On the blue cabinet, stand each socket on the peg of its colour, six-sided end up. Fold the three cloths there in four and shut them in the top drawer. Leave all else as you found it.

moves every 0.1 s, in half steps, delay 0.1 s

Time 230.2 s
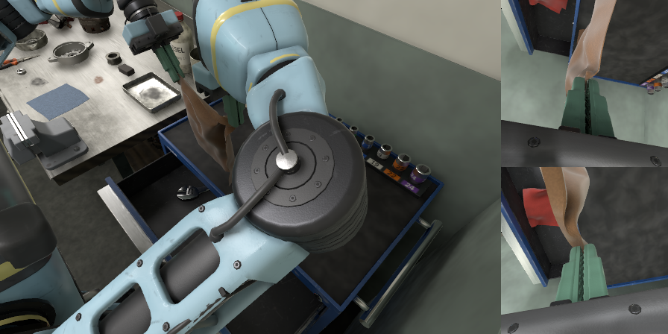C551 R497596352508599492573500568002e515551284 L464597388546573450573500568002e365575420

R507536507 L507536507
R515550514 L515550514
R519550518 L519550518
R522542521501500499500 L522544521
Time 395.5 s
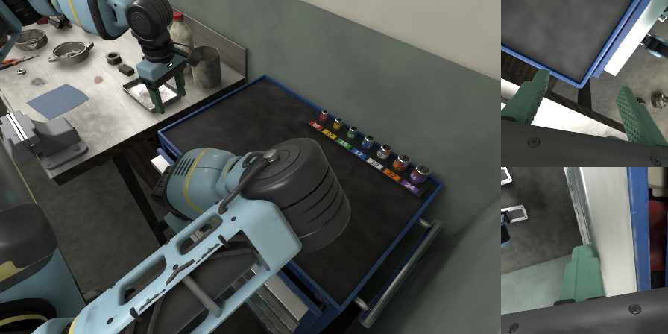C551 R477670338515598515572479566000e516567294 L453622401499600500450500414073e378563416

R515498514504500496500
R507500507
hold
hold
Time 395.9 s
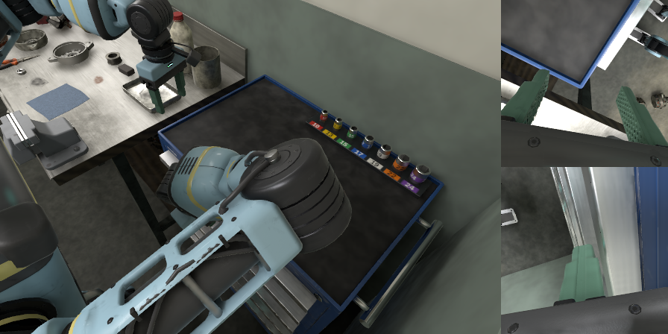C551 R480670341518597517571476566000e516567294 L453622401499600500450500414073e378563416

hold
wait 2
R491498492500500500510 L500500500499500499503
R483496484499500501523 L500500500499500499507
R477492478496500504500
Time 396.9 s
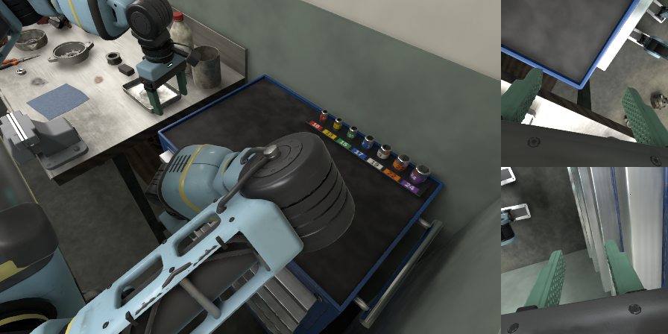C551 R474664333512599512572483567057e516562291 L453622401500600500450499414092e378563417

R508432469490500510525 L501498499501500499506
R512430470492500509500
R515432473492500509519e514462439 L500500500500500500506
R519438477493500507500e508464442
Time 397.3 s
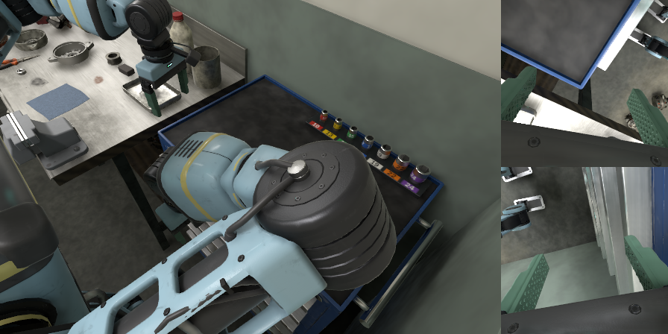C551 R476648327505600506573492568095e519553278 L453622401500600500450500414104e378563417

R521442481493500507510 L500500500500500500504
R519450485493500504500
R517460488493500504504
R515470492
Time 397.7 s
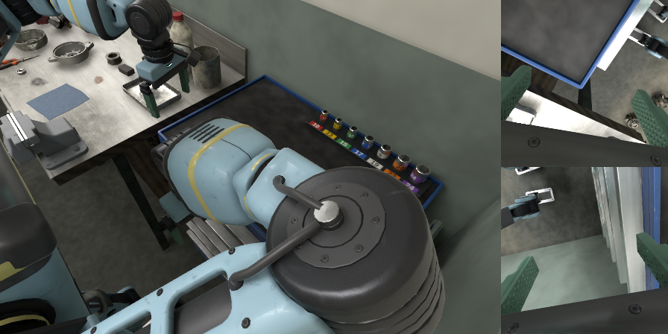C551 R480638323502600502573498568109e521549269 L453622401500600500450500414108e378563416

R511480494499500501500
R506490497
hold
hold
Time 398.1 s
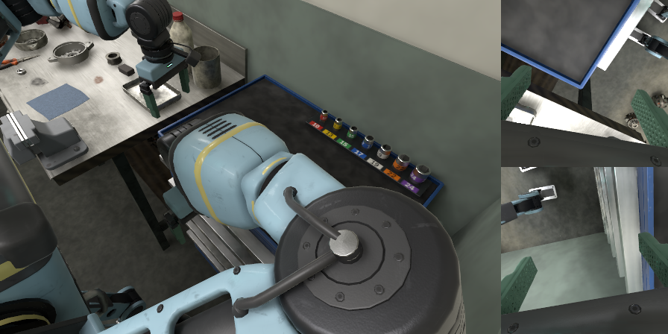C551 R482634322500600500573499568109e522548264 L453622401500600500450500414108e378563416

hold
hold
hold
hold
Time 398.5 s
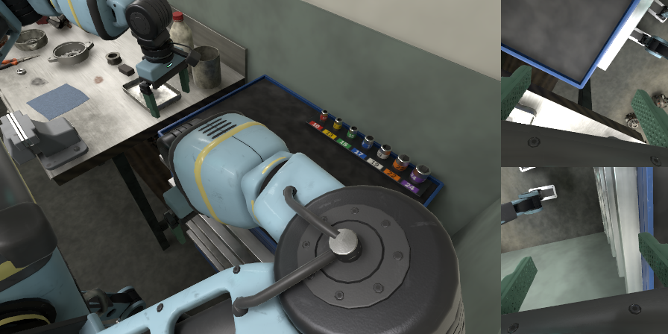C551 R482634322500600500573499568109e522548264 L453622401500600500450500414108e378563416

hold
hold
hold
hold
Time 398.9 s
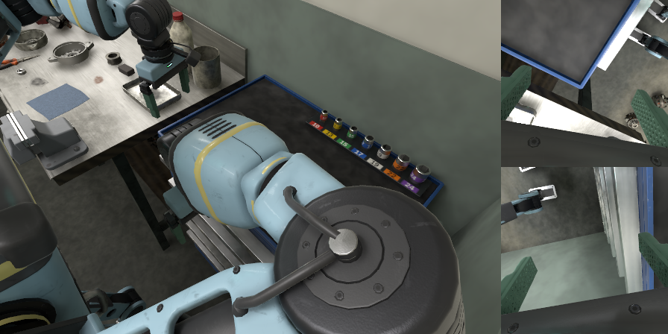C551 R482634322501600500573499568109e522548264 L453622401500600500450500414108e378563416

done
